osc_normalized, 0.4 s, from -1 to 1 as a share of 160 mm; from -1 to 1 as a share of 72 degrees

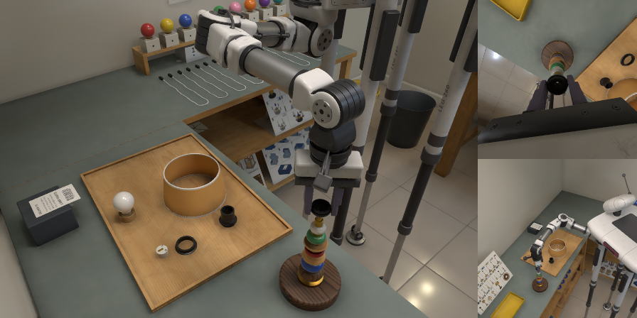R 368 538 250, 0 1 -100, 97 -23 0, 38. Base. Camera 580 1016 762, -10 -78 -61, -99 14 -3

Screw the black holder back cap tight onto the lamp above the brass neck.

[0.001, 0.001, -0.057, 0.000, 0.000, 0.000, 0.49, 0.000, 0.000, 0.000]
